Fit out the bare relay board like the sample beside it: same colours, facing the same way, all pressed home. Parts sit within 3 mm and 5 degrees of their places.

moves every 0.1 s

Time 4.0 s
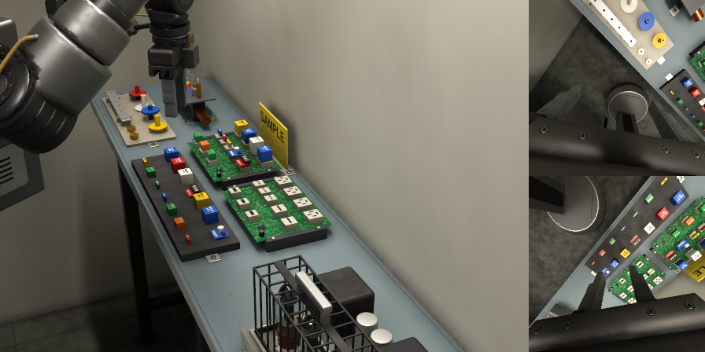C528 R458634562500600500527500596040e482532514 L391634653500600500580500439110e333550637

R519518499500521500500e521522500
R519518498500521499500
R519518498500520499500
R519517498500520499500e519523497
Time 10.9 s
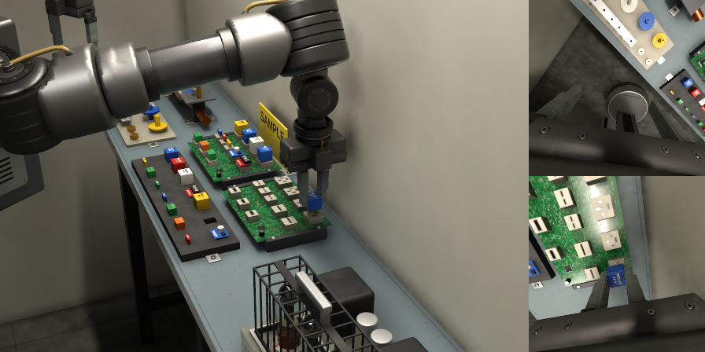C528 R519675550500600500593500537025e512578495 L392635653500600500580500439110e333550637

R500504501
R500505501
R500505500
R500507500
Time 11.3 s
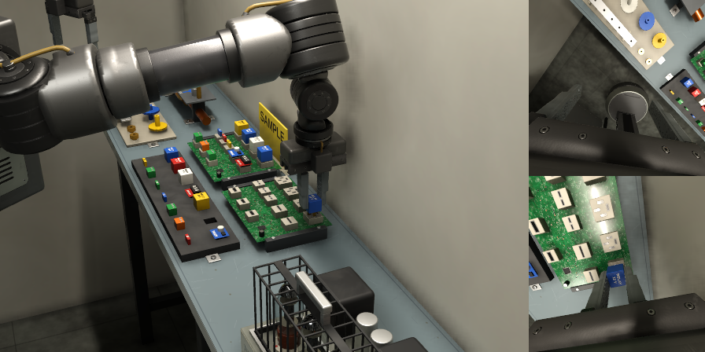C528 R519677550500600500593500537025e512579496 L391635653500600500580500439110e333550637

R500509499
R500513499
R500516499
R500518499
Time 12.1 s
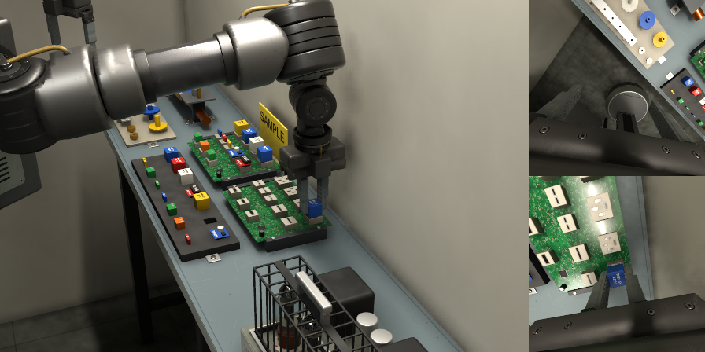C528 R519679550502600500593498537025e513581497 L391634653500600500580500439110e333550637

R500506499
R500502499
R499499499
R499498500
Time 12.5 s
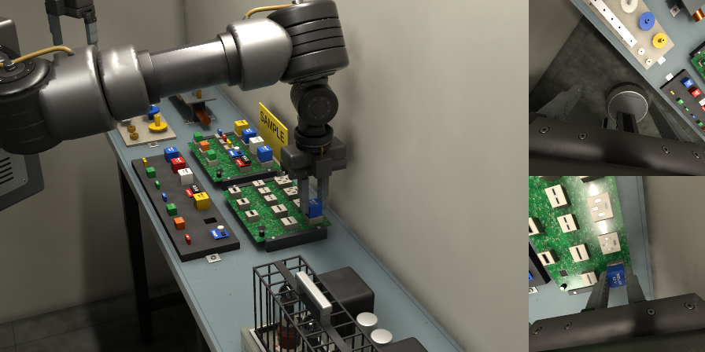C528 R519679550501600500593500537025e513580497 L391635653500600500580500439110e333550637

hold
hold
R499498500500500501510
hold
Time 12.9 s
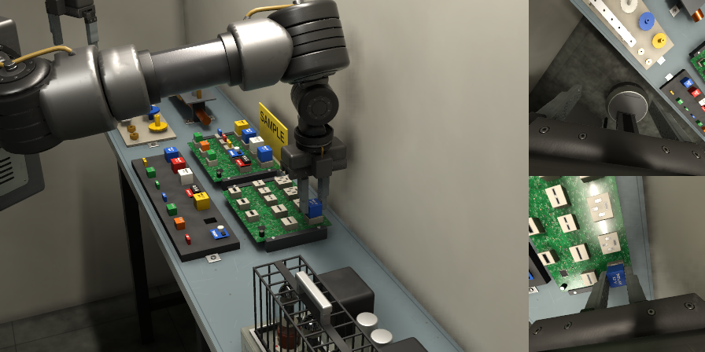C528 R519679550500600500593500537033e513580497 L392634653500600500580500439110e333550637

hold
hold
R500496499
R501488500
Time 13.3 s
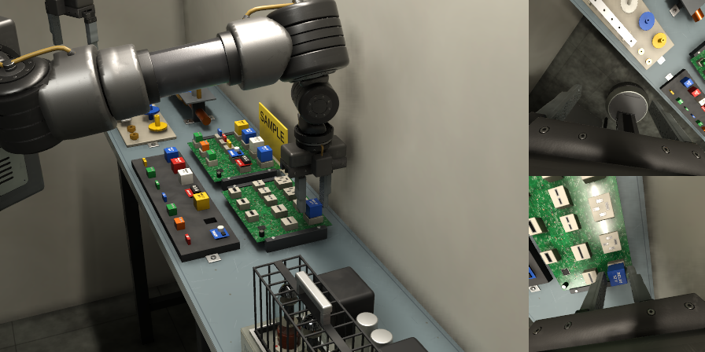C528 R519678550500600500593500537035e513580496 L392635653500600500580500439110e333550637

R495481503
R485478509
R471482517500500500505
R460491525e491491525
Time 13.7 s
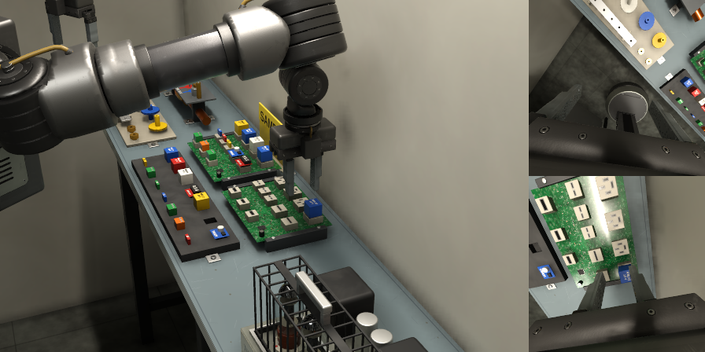C528 R512670554500600500593500537040e512576498 L391634653500600500580500439110e333550637

R452499531
R449502533
R449502532500500500500
R449501532
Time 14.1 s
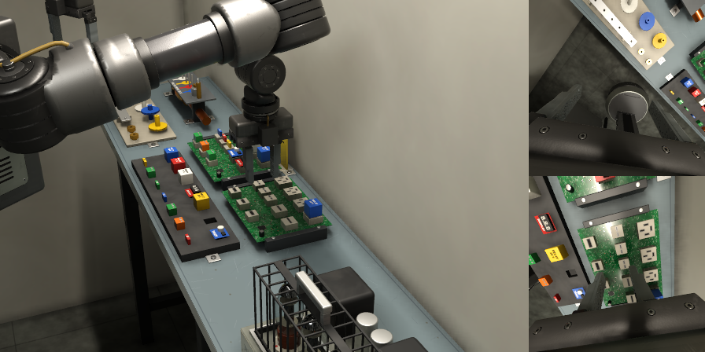C528 R493671567500600500593500537040e507575512 L391635653500600500580500439110e333550637

R448501532
R448502532
R449502532e472502542
R449502532e470500540
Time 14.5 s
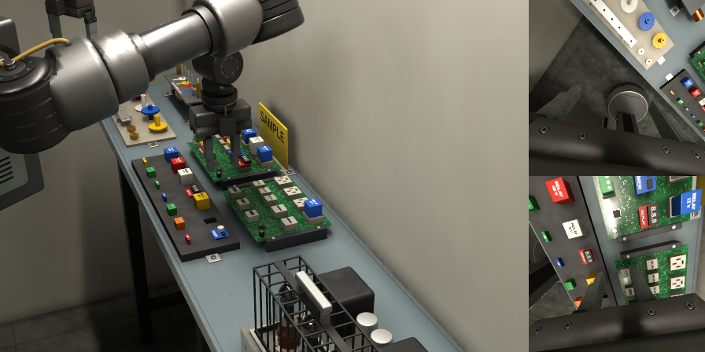C528 R473672580500600500593500537040e498576528 L391635653500600500580500439110e333550637

R450503531
R452505530
R462509523
R476514515
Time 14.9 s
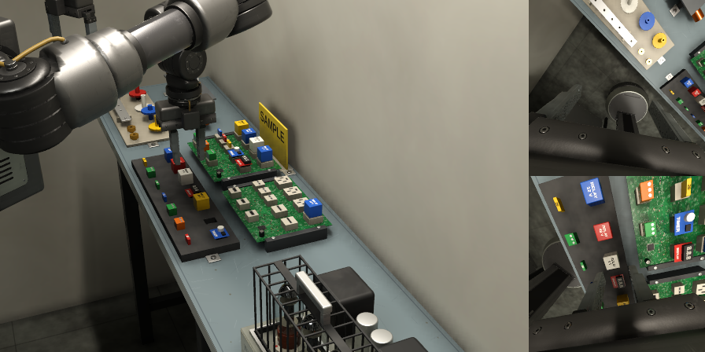C528 R457674591500600500593500537040e486578542 L391635653500600500580500439110e333550637

R490514506
R498509502
hold
hold
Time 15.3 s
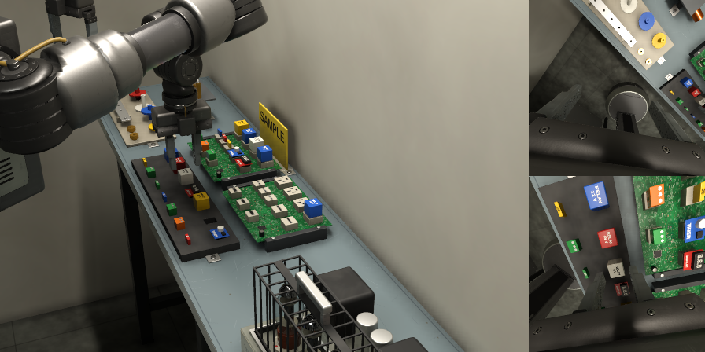C528 R456677592500600500593500537040e484581545 L392635653500600500580500439110e333550637

hold
R499506499
R499512499
R500516499
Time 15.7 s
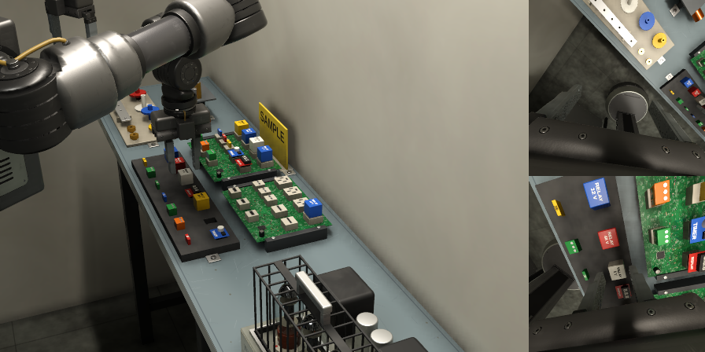C528 R455680592500600500593500537040e484583545 L391635653500600500580500439110e333550637

R500514500
R500511500
R500507500
hold
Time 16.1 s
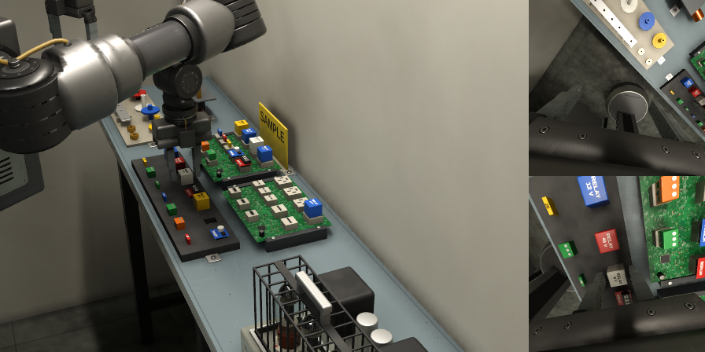C528 R455684592500600500593500537040e484586546 L391635653500600500580500439110e333550637

hold
hold
R500500500500500500460
hold
hold
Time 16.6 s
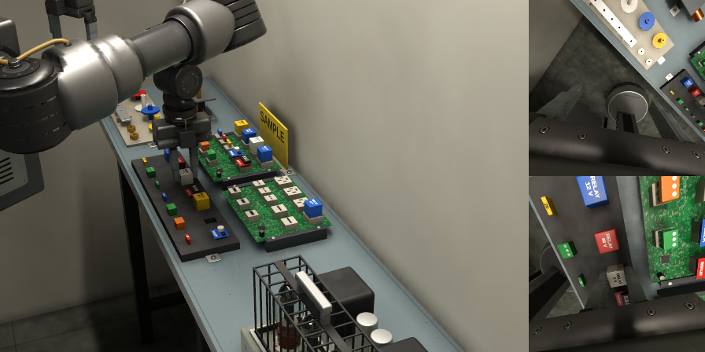C528 R455684592500600500593500537025e484586546 L391635653500600500580500439110e333550637

hold
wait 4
R500492499
R501482499
R503466499
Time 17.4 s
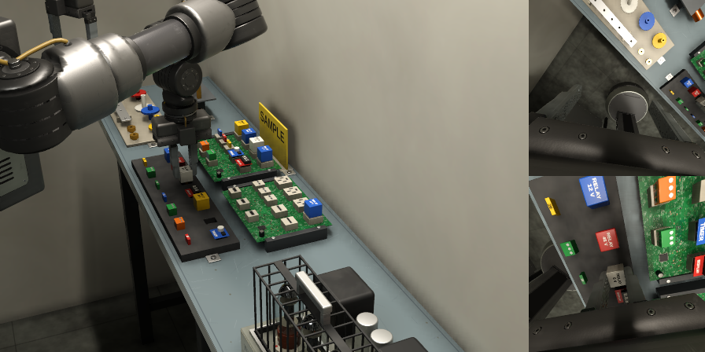C528 R455681592500600500593500537025e484584545 L391635653500600500580500439110e333550637

R508458496
R521463489
R537478481
R548490476
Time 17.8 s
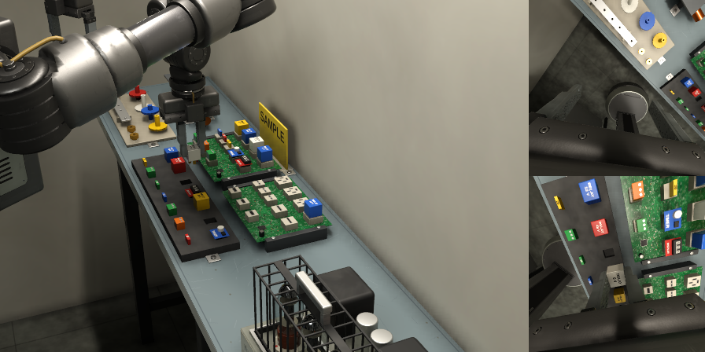C528 R462668588500600500593500537025e489575538 L391635653500600500580500439110e333550637

R554497473e529493464
R555500473
R554500474
R554500473
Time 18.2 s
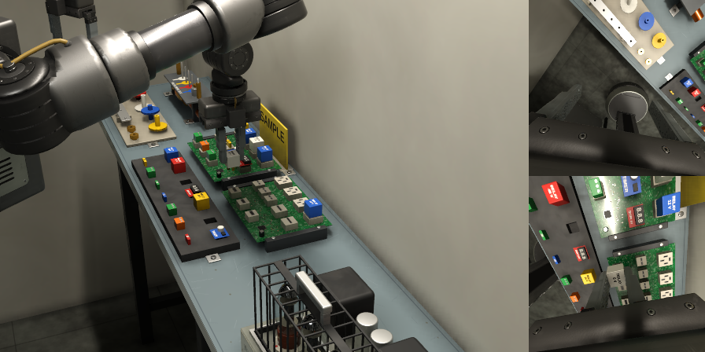C528 R483667578499600500593500537025e500573524 L392635653500600500580500439110e333550637

R555500473
R554500473
R554501473
R547506476
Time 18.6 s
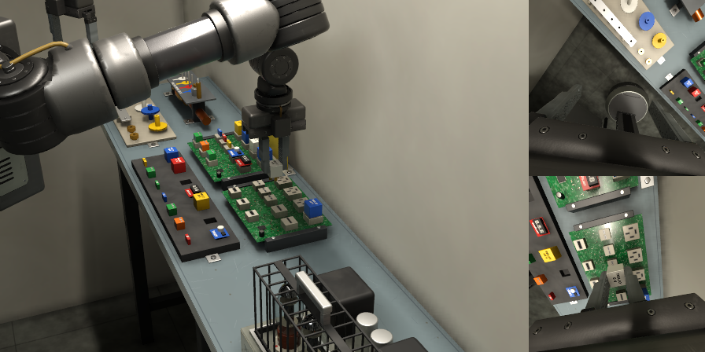C528 R504668567499600500593500537025e507574510 L392635653500600500580500439110e333550637

R539513481
R524519489e505509492
R511520495
R502513499
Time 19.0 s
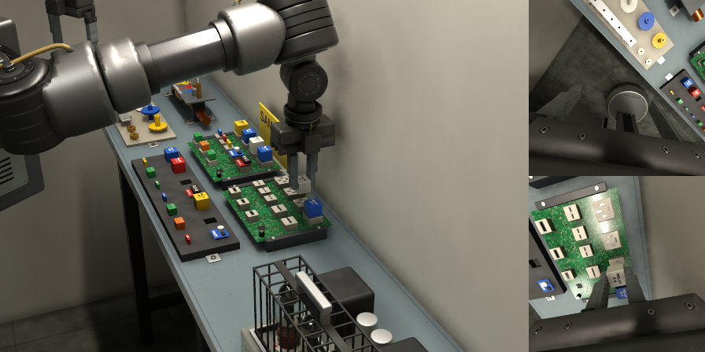C528 R514674561500600500593500537025e509577506 L392634653500600500580500439110e333550637

hold
R499500500
hold
hold
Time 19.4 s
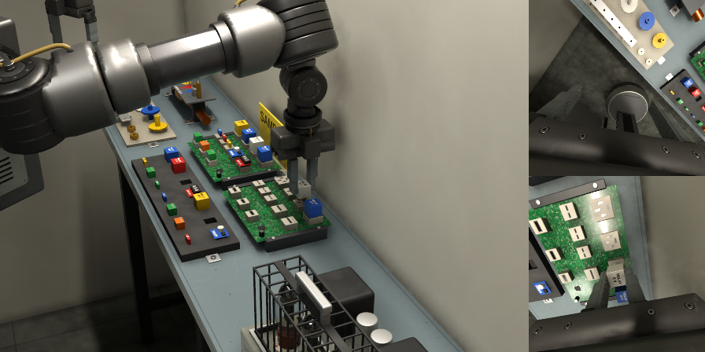C528 R514675561500600500593500537025e509578506 L391635653500600500580500439110e333550637

R500501500
R500503501
R500504500
R499505500
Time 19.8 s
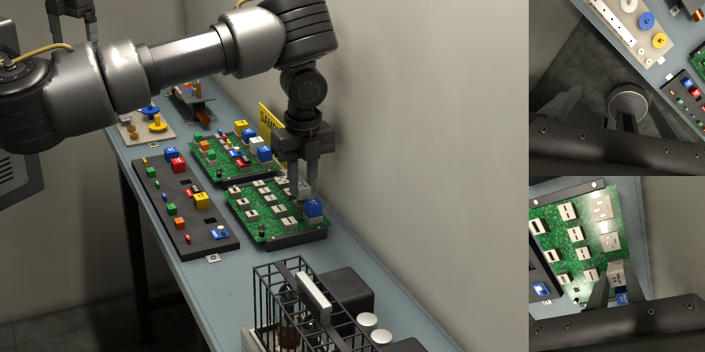C528 R514676561500600500593500537025e509579507 L391635653500600500580500439110e333550637

R499507500
R500510500
R499512500
R499515500
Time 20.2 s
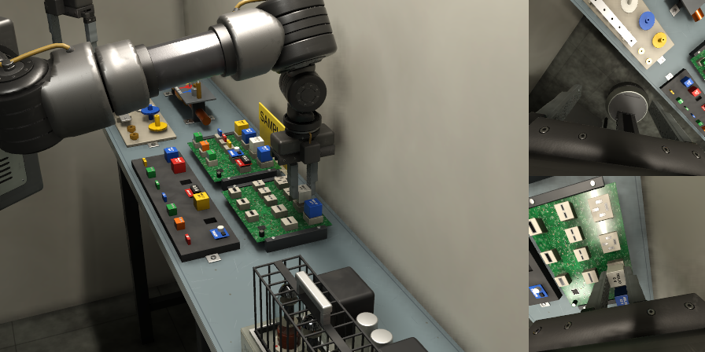C528 R514678561501600500593499537025e509580507 L391634653500600500580500439110e333550637

R499518500
R499521500
R499521499
hold
R499511499
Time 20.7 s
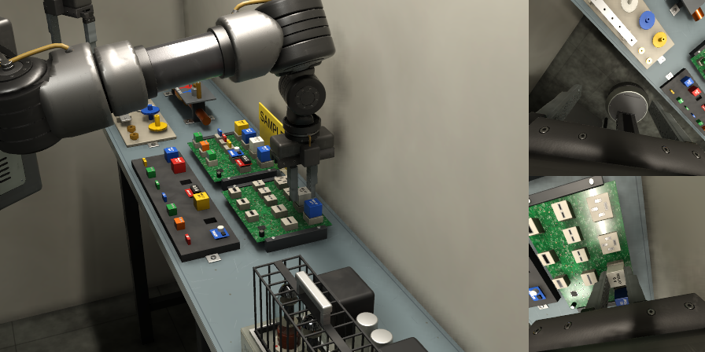C528 R514679561501600500593499537025e509581508 L391634652500600500580500439110e333550637

R499506499
R499501500
R499498500
hold
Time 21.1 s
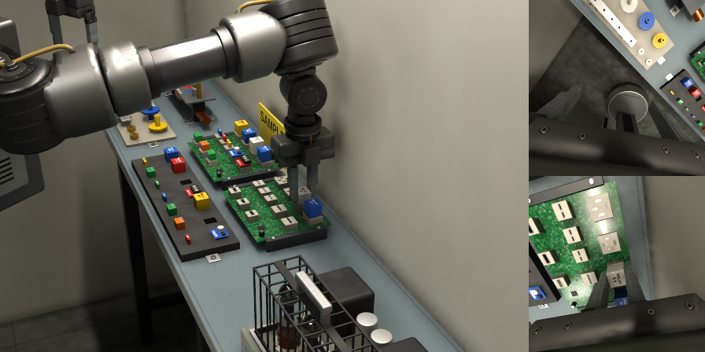C528 R514679561500600500593500537025e509581507 L392635653500600500580500439110e333550637

hold
hold
R499498500500500500510
hold
hold
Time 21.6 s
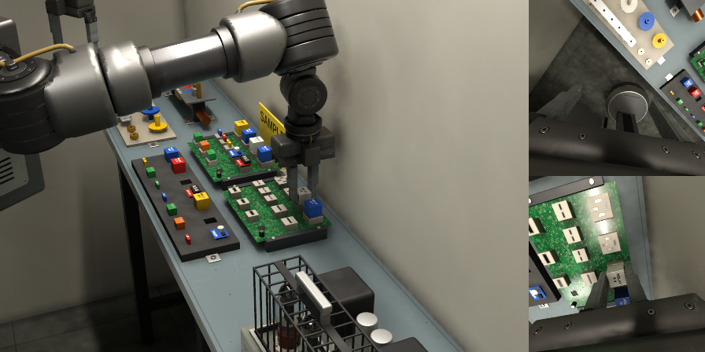C528 R514679561500600500593500537034e509580507 L392634653500600500580500439110e333550637

hold
R500495500
R500487500
R495481504
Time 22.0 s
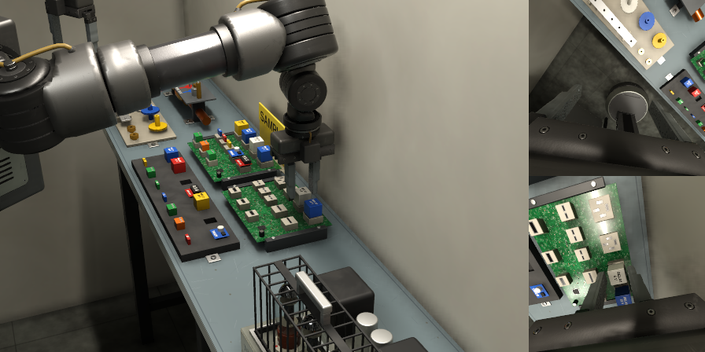C528 R514676561500600500593500537035e509579507 L392635653500600500580500439110e333550637

R485479510
R472483521500500500505
R461491530
R454499536
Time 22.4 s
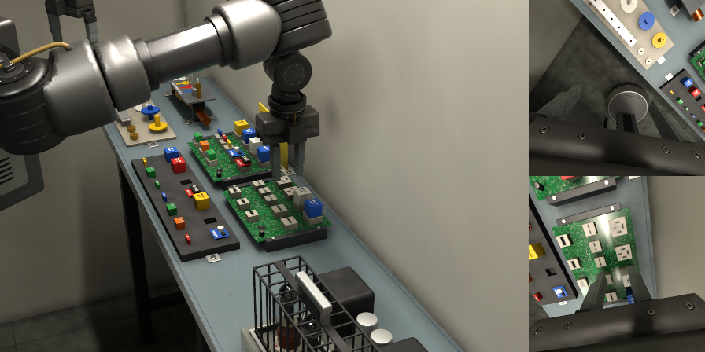C528 R505670568500600500593500537040e506576512 L391634653500600500580500439110e333550637

R452502538e478499540
R452502537
R452501537
R451501537
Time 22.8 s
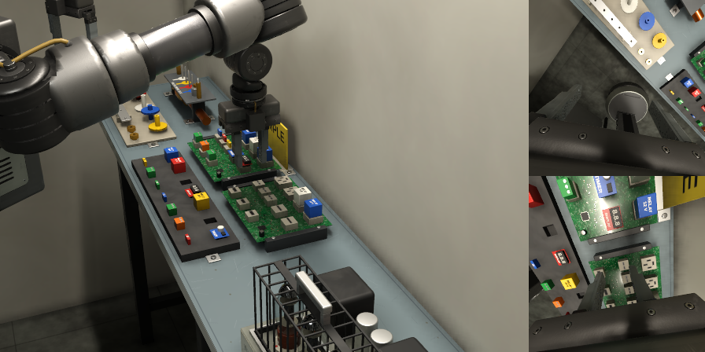C528 R487671583500600500593500537040e498576528 L391635653500600500580500439110e333550637

R452501537
R451501538
R452501537
R451501537
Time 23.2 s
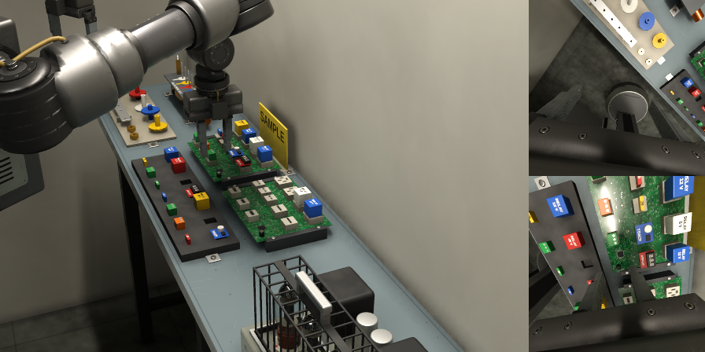C528 R469671598500600500593500537040e485578544 L392635653500600500580500439110e333550637

R452502537
R453503537
R455505535
R463509528
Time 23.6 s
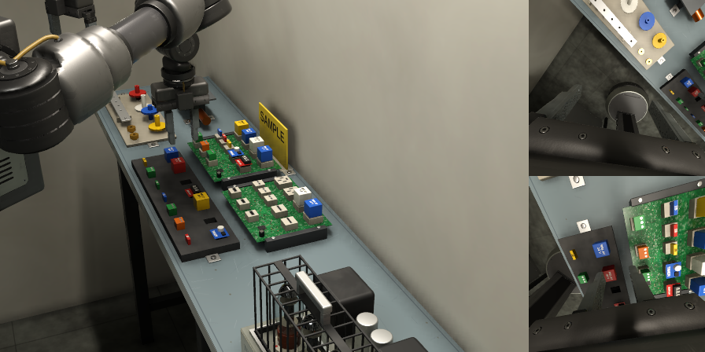C528 R451672613500600500593500537040e467581557 L391635653500600500580500439110e333550637

R477514517
R491514508
hold
R500503500
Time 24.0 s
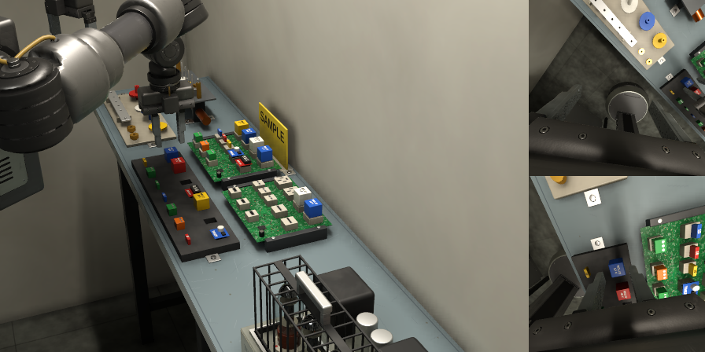C528 R445677617500600500593500537040e459586562 L391635653500600500580500439110e333550637

hold
hold
R500506500
R500512500
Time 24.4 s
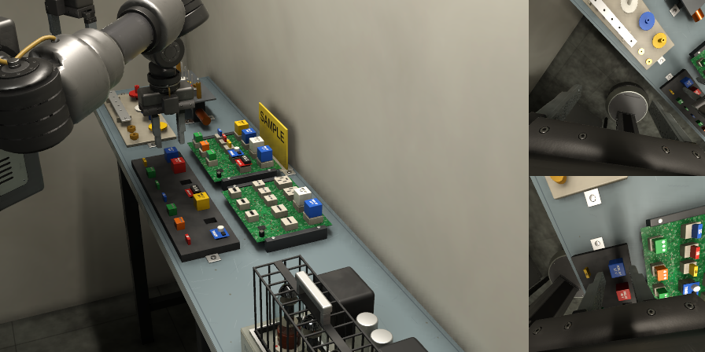C528 R445677617500600500593500537040e459586561 L391635653500600500580500439110e333550637

R500516499
R500515499
R500511500
R500507500
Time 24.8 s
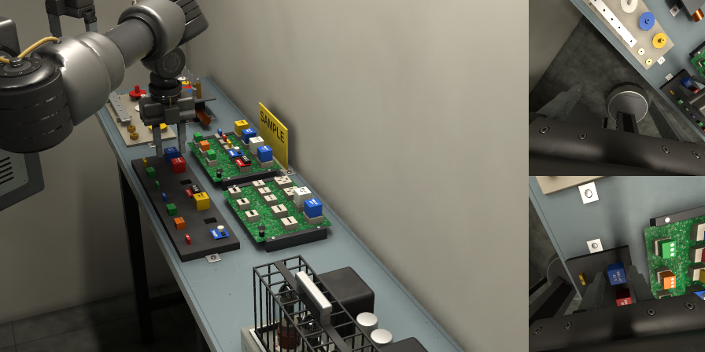C528 R445683617500600500593500537040e458590562 L391635653500600500580500439110e333550637

hold
hold
hold
R500500500500500500460
hold
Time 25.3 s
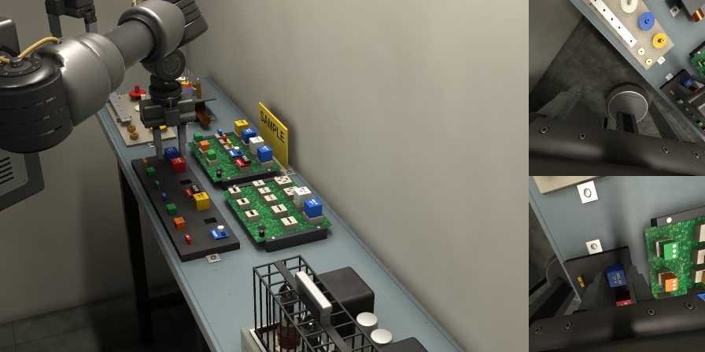C528 R445684617500600500593500537040e458591562 L391635653500600500580500439110e333550637

hold
hold
hold
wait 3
R500492500
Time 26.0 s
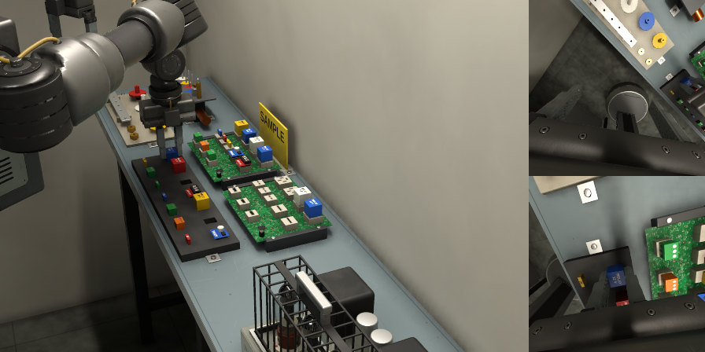C528 R445684617500600500593500537025e458591562 L391635653500600500580500439110e333550637

R500481499
R503466498
R508457494
R521463486
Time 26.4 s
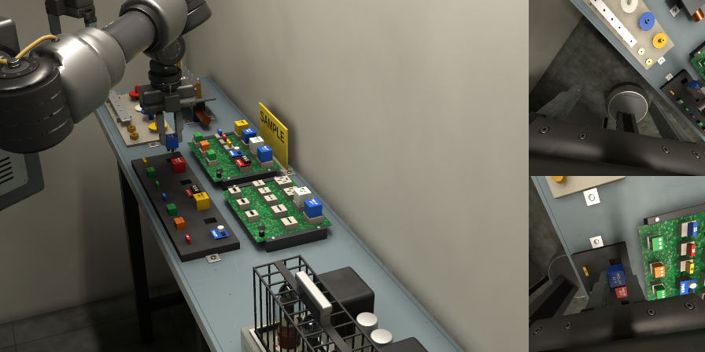C528 R446673617500600500593500537025e461583560 L391635653500600500580500439110e333550637

R535477476
R546491469
R551497467
R551500466e543492467
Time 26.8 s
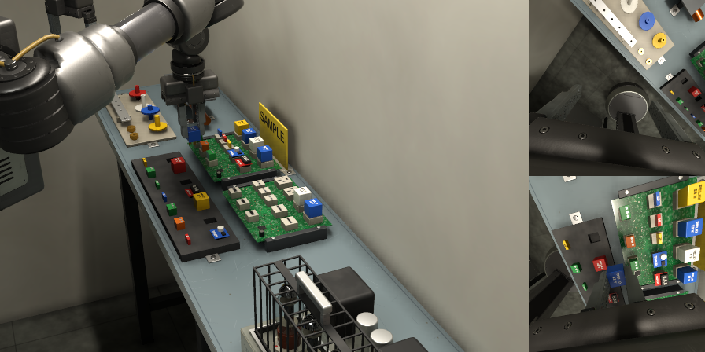C528 R461667606500600500593500537025e477577550 L392635653500600500580500439110e333550637

R550500466
R550499467
R550500467
R551500466
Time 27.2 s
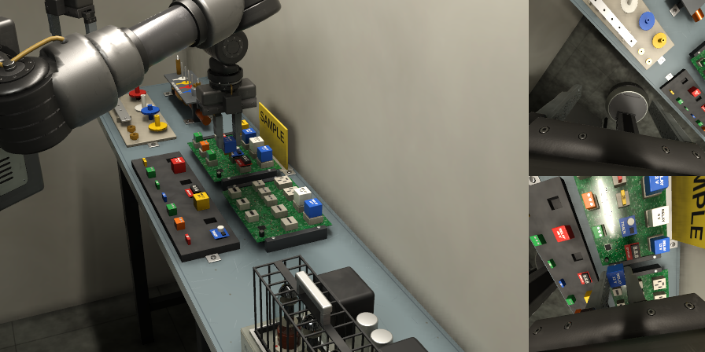C528 R480667593500600500593500537025e491575537 L391635653500600500580500439110e333550637

R551501465
R551500466
R549501467
R544506471
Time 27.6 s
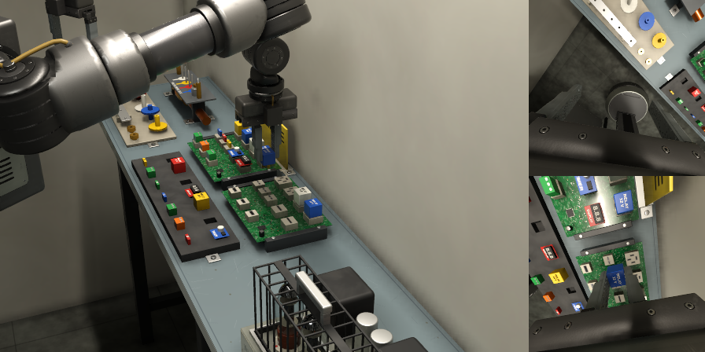C528 R500668579500600500593500537025e501575522 L392635653500600500580500439110e333550637

R536513476
R522519485
R510520493
R502513499
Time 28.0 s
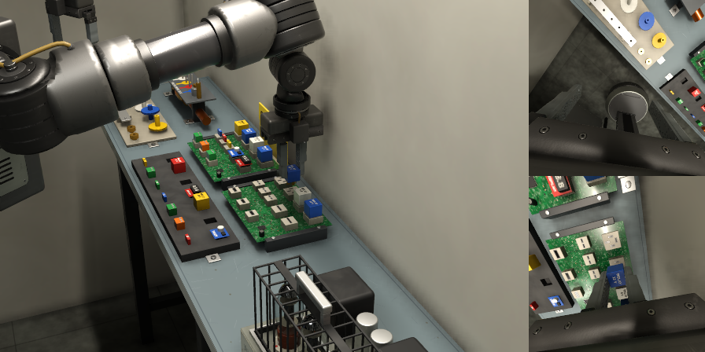C528 R510674572500600500593500537025e505578517 L392635653500600500580500439110e333550637

R500506500
hold
hold
hold
R500501500
